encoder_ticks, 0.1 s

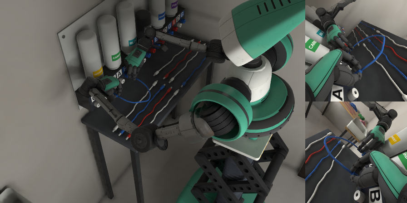R joints 53 15 -33 68 78 -79 -70, 569 -27 136, 13 21 -97, -5 98 21, 6, tips 15 35 125, 24 55 126, 7 57 126, -10 43 56, -22 42 51. L joints 52 21 -25 65 80 -89 -78, 568 118 136, 10 -22 -97, 8 97 -21, 6, tips 16 -37 124, 24 -58 125, 7 -59 126, -10 -41 61, -22 -40 55. Torso joints 293. Base. Camera -209 905 1241, 40 -55 -73, -83 -56 -3
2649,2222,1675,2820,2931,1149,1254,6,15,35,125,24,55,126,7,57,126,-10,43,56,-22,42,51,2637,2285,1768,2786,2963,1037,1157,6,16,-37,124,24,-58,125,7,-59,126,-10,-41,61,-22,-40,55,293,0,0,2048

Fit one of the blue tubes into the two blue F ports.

2659,2214,1674,2797,2930,1152,1244,0,17,58,116,21,43,121,5,45,120,-11,43,56,-22,42,51,2649,2277,1764,2765,2958,1041,1149,0,15,-44,122,23,-54,124,6,-55,124,-10,-41,61,-21,-40,56,293,0,0,2048
